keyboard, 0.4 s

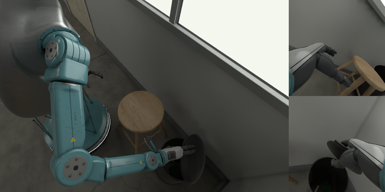R 163 776 188, 22 90 38, 97 -23 -3, 83, tips 18 40 123, 24 135 106, 4 140 114. L -324 813 639, 77 25 -59, -60 -6 -80, 96, tips 15 12 123, 21 -106 124, 4 -106 125. Camera 1292, 1 84 54, 100 -1 0

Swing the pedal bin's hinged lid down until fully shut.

R> a36 f67 w15 k11 q3 l10 x1 index 0 -1 1
